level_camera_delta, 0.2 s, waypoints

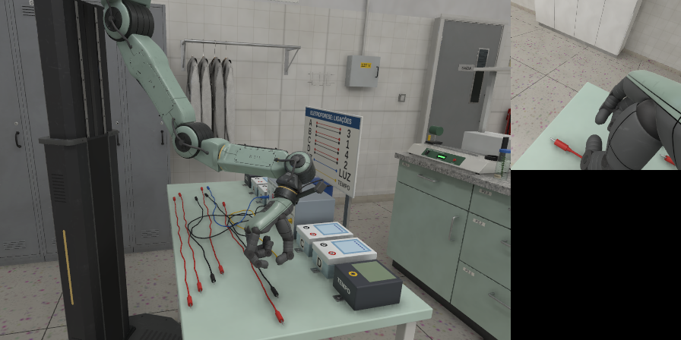R 53 424 725, 15 93 -33, -92 0 -40, 9, tips 22 36 129, 23 77 131, 8 52 89, -13 48 79. Base. Camera 528, 1 25 97, 100 -3 0

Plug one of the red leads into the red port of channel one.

R500509500500500500499t500500500i500499500m500500500r500500500 B500500500
